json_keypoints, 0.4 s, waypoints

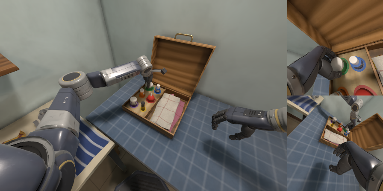R 337 -247 163, -1 0 -100, 57 82 0, 41, tips 15 19 124, 21 75 125, 4 75 125, -13 75 122, -27 78 109. L 670 87 71, 0 0 -100, -100 1 0, 47, tips 15 -12 125, 21 -75 125, 4 -73 126, -12 -68 122, -28 -82 109. Base. Head 11 46. Camera 113 15 533, 68 14 -72, 20 -98 0
{"right": {"points": [337.5, -247.1, 282.9, 319.3, -272.1, 163.0, 354.4, -222.1, 162.8], "thumb": [14.5, 18.7, 124.2], "index": [21.0, 74.9, 125.2], "middle": [4.0, 74.8, 125.4], "ring": [-12.7, 75.3, 121.8], "little": [-27.5, 77.6, 109.3]}, "left": {"points": [670.5, 87.1, 190.6, 636.6, 87.5, 70.7, 703.2, 86.6, 70.4], "thumb": [14.8, -12.3, 124.6], "index": [21.4, -74.7, 125.1], "middle": [4.0, -73.0, 125.5], "ring": [-12.4, -67.9, 121.7], "little": [-27.5, -81.7, 109.1]}, "base": [0.0, 0.0, 0.000], "head": [0.199, 0.800]}

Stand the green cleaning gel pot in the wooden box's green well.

{"right": {"points": [337.6, -247.7, 282.6, 319.2, -272.3, 162.6, 354.3, -222.0, 162.6], "thumb": [14.7, 18.7, 124.2], "index": [21.0, 75.0, 125.2], "middle": [4.1, 74.9, 125.4], "ring": [-12.7, 75.4, 121.7], "little": [-27.4, 77.5, 109.3]}, "left": {"points": [669.8, 87.2, 186.6, 643.7, 87.5, 66.6, 695.6, 86.7, 66.5], "thumb": [15.4, -31.2, 122.3], "index": [20.2, -65.5, 124.0], "middle": [4.6, -66.7, 124.4], "ring": [-12.4, -68.3, 121.7], "little": [-27.4, -82.5, 109.1]}, "base": [0.0, 0.1, 0.001], "head": [0.205, 0.800]}
